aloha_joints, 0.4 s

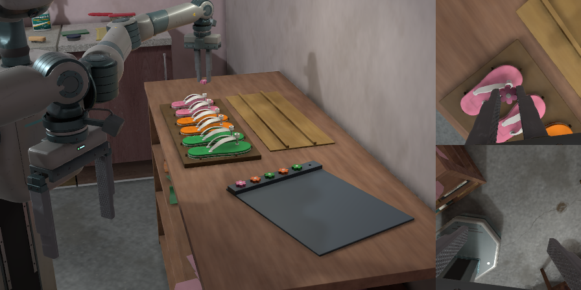R joints 120 56 -96 120 -66 98 -116, 474 -291 250, 0 0 -100, 0 -100 0, 128. L joints 85 123 -80 56 -92 97 -144, -27 939 120, 0 0 -100, 98 21 0, 26. Torso joints 624. Base. Camera 1112 -925 753, -47 80 -38, 87 49 -3
[1.489, 2.140, -1.390, 0.982, -1.598, 1.686, -2.512, 0.20, 2.093, 0.982, -1.677, 2.088, -1.154, 1.712, -2.021, 1.00, 0.624, 0.000, 0.000, 0.000]

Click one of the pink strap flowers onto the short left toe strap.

[1.526, 2.148, -1.452, 1.007, -1.596, 1.652, -2.488, 0.01, 2.093, 0.981, -1.677, 2.088, -1.154, 1.712, -2.020, 1.00, 0.624, 0.000, 0.000, 0.000]
